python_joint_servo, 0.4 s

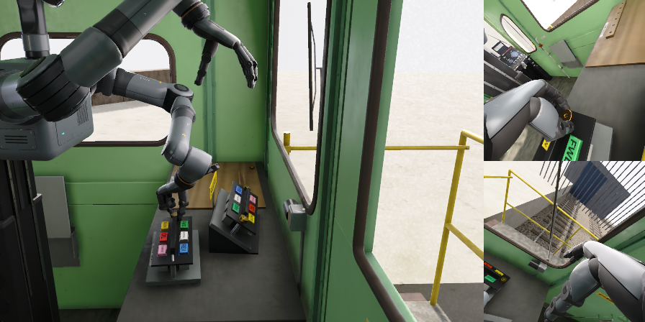R joints 80 65 -35 95 -108 99 -139, 562 -151 519, 0 0 -100, 100 0 0, 96, tips 17 -13 122, 29 106 123, 6 107 125, -18 107 121. L joints 68 32 -84 101 101 -99 -127, 385 49 83, -1 0 -100, 86 -50 -1, 9, tips 17 -28 123, 25 -64 124, 6 -44 65, -13 -41 57. Torso joints 777. Base. Camera 656 -1094 639, -5 95 -31, 100 6 1
right.servo_j([1.398, 1.132, -0.607, 1.657, -1.880, 1.735, -2.428])
right.gripper.move(0.096)
right.move_thumb(0.017, -0.013, 0.122)
right.move_index(0.029, 0.106, 0.123)
right.move_middle(0.006, 0.107, 0.125)
right.move_ring(-0.018, 0.107, 0.121)
left.servo_j([1.184, 0.559, -1.473, 1.762, 1.762, -1.735, -2.218])
left.gripper.move(0.009)
left.move_thumb(0.017, -0.028, 0.123)
left.move_index(0.025, -0.064, 0.124)
left.move_middle(0.006, -0.044, 0.065)
left.move_ring(-0.013, -0.041, 0.057)
torso.move(0.777)
base.move(0.000, 0.000, 0.000)

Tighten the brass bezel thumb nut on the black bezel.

right.servo_j([1.399, 1.131, -0.607, 1.658, -1.880, 1.736, -2.427])
left.servo_j([1.182, 0.567, -1.470, 1.772, 1.760, -1.724, -2.196])
left.gripper.move(0.000)
left.move_thumb(0.018, -0.030, 0.123)
left.move_index(0.025, -0.063, 0.124)
left.move_middle(0.006, -0.045, 0.064)
left.move_ring(-0.013, -0.043, 0.057)
base.move(0.000, 0.000, 0.001)
